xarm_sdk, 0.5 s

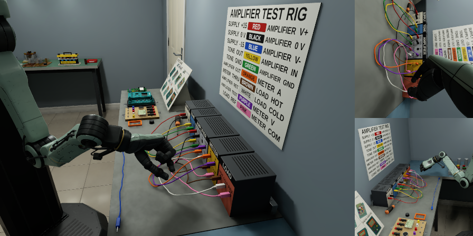R 653 127 122, 71 3 -71, 3 100 7, 7, tips 19 38 149, 21 75 150, 8 52 89, -13 48 79. Base. Camera 944 -334 576, -44 78 -44, 87 49 1
arm.set_servo_cartesian([653.2, 126.8, 121.9, 174.0, 44.7, 174.0])
arm.set_gripper_position(50)
arm.move_thumb(18.9, 37.6, 148.7)
arm.move_index(20.9, 74.9, 150.0)
arm.move_middle(8.3, 52.1, 89.2)
arm.move_ring(-13.1, 48.4, 79.4)
base.move(0.0, 0.0, 0.0)

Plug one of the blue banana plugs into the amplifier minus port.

arm.set_servo_cartesian([612.7, 52.9, 106.0, 173.0, 42.4, 152.3])
arm.set_gripper_position(53)
arm.move_thumb(18.9, 37.7, 148.7)
arm.move_index(20.9, 74.8, 150.0)
arm.move_middle(8.2, 52.0, 89.2)
arm.move_ring(-13.2, 48.9, 79.1)
base.move(0.2, 0.0, 0.0)
